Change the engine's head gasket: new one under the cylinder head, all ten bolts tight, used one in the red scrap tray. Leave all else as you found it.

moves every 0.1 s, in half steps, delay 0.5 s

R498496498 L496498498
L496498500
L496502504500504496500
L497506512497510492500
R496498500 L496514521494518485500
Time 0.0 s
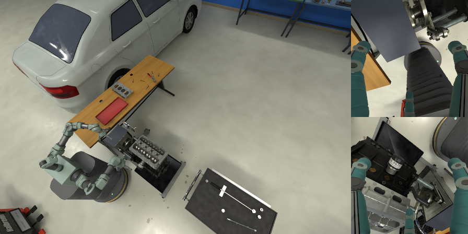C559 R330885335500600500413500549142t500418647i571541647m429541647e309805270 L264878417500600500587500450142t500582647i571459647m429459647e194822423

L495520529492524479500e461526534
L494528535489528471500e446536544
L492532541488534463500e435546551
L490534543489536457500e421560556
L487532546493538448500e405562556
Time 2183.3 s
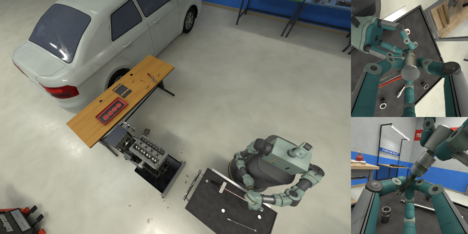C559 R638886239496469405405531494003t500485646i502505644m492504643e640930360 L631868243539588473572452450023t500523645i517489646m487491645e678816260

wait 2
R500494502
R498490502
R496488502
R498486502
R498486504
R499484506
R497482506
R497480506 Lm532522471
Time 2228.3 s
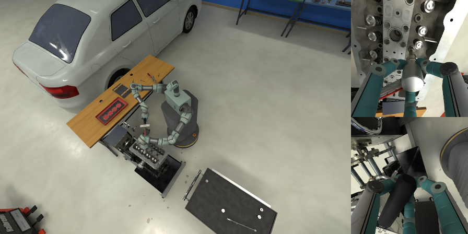C559 R372899476481597485598519503010t500481649i509505647m491505647e350818541 L382885377488598486507487401015t500520646i511494645m487495645e459845388

hold
hold
R511502507502492502500 L504496504500496502500
R483504506502486504500 L502496504500488504500i473528470m529520475
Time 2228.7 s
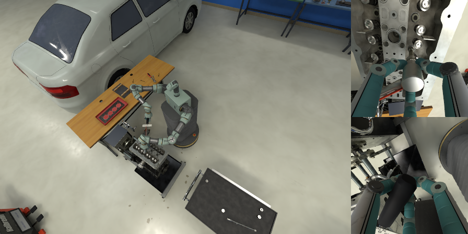C559 R378899476482597485598518497010t500481649i509505647m491505647e351817538 L382885377488598487502487401015t500521646i511494645m487495645e459845387

R458506502504480504500 L502496504500482504500
R452508499505478506500 L502496504500480504500
R462512498502482504500t500524486 L502496502500484504500
R480512498t500518489 L504496502500490502500
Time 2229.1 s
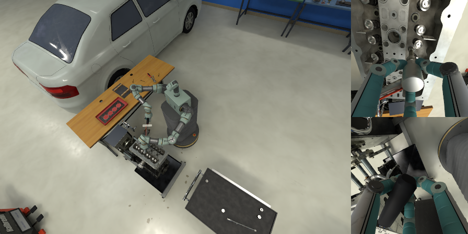C559 R378899476482597485598517497010t500481649i509505647m491505647e351817538 L382885377488598487502487401015t500520646i511494645m487495645e459845387

R512510501500500504500t500512492 L506496501500500500500
R541506504500508502500t500507495 L506496501500508498500
R561506506500514500500t500504497 L506496501498514498500
R571504507498516500500t500502499 L506496501498516498500
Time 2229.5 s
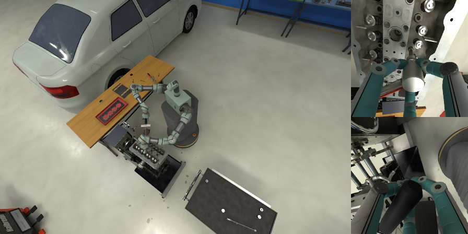C559 R369901476483597485598518509000t500498642i509506647m491506647e349821544 L381885377487598486512488402015t500521646i512495645m488495645e458845388

R573504506498516500500t500502499 L506496501498516498500
R575500506500516500500t500502500 L506496501498516498500
R573500504500514498500t500506498 L506496501498516500500
R573500504500512500500 L506496501498514500500
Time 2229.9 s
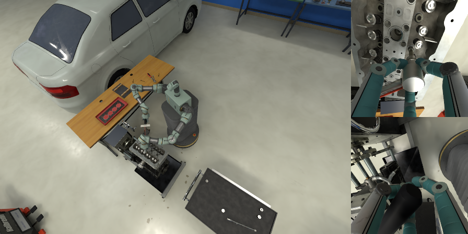C559 R370903476483597485598519509003t500502640i511507648m489507648e349823544 L381885377487598486512488401015t500521646i512495645m488494645e458845388

R567502505500510500500 L504496502500512500500
R561502506500508502500t500520493 L504496502500510500500
R553500507t500523492
Rt500525491
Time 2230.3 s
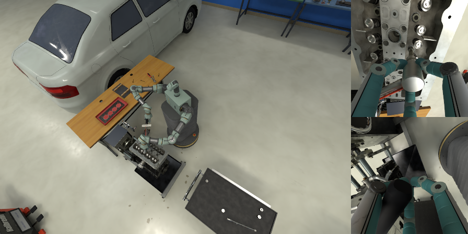C559 R377904476482597485598518499007t500487647i510505647m490505647e350821538 L382885377488598486503487401015t500521646i511494645m488495645e458845388

R541500506503502506500t500528490
R539500506t500529488 Lm529519476
Rt500529488
Rt500528488
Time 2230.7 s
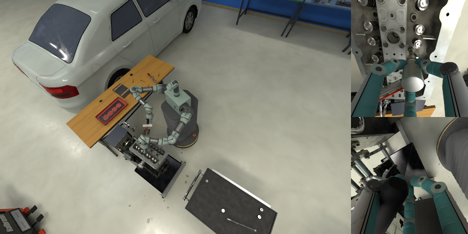C559 R382904476484598485599515493011t500480649i509505647m491505647e351820535 L382885377488598487498486401015t500521646i511494645m487495645e459846388

Rt500527488
R549500505503504506500 L504496502498506500500
R561500504503508506500 L504496502498508500500i474529470m529518475
R573502502503510506500t500526488 L504496502498512500500
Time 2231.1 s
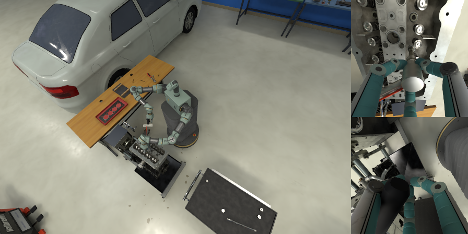C559 R383904476485598485599514493009t500483649i509505647m491505647e351820534 L382885377488598487497486401015t500521646i511494645m487495645e459846387

R575502502501512506500 L504496502500512500500
R574502500500510504500 L504496502500512500500
R570500501500510504500 L504496502500512500500
R568500499502510504500 L504496502498512500500
R564500499503508506500
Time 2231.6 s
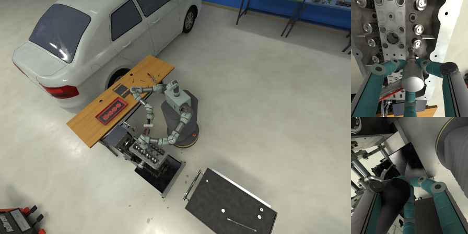C559 R386904475484598486598514490008t500485648i509505647m491505647e352819530 L382885377488598486494485401015t500521646i511494645m488495645e459846387

R558500500503506506500
L504496502500506502500
hold
L504496502500504502500i474530470m529517476
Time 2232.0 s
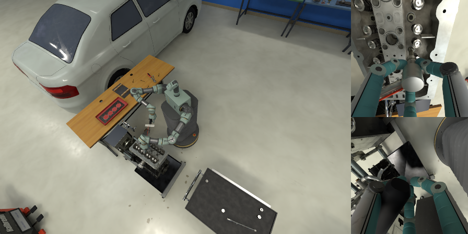C559 R391905475485598486598513485008t500485648i509505647m491505647e353819526 L382885377488598487489486402015t500521646i511494645m488495645e459846388

hold
R535496504
R507494507503492508500 L504496502500494502500
R473492511505484510500 L502496502502484502500
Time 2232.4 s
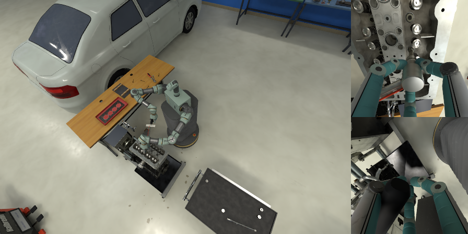C559 R394905475485598486598513482008t500485648i509505647m491505647e355818522 L382885377488598487486485402015t500521646i511494645m488495645e459846387

R443484512505476512500 L500494504502476500500
R431476513505474512500 L498490504502474500500
R451462511503480512500 L500486504502480500500
R477452510t500513493 L502480504
R499448508t500509494 L507476505
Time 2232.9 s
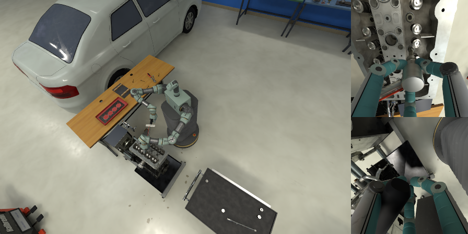C559 R392905475485598485598512485007t500486647i509505647m491505647e354818524 L382885377488598487489485402015t500521646i511494645m488495645e459846387

R505450508t500506495 L507472505
R490452505500496504500t500503497 L507464505498496500500i471528470m527520477
R472454505502492504500t500501499m502495499 L505460506500492500500
R452454505502486504500t500499500m502495498 L505458508500486502500
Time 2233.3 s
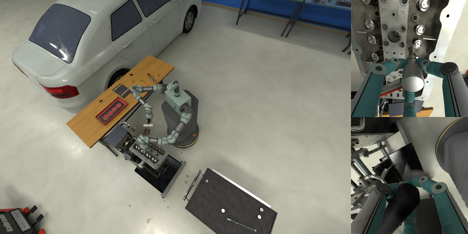C559 R381902477485598486599515499000t500500643i510507647m490507647e351820537 L381884377490599487503487401015t500521646i512495645m489494645e457844389

R440454504500482504500t500498500m502494498 L505460508500484502500
R430454499500480502500t500497501 L505462508500480504500
R423454496500478504500t500497501m502495498 L505462508500478504500i470527469m526520477
R413458491502476504500t500496501m503495498 L505468506500474504500
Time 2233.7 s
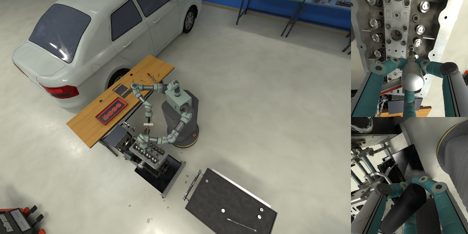C559 R379893478482597486598518501001t500500642i510507647m490508648e352812541 L382879378490599487505487401015t500521646i513496646m490494645e456840389

R404462484503472506500t500496501 L504474504500472504500
R395468475503470506500t500497501 L504482504502470504500
R388474465503466506500t500499501 L504490502502468504500
R385476458503466506500 L502492502502466504500
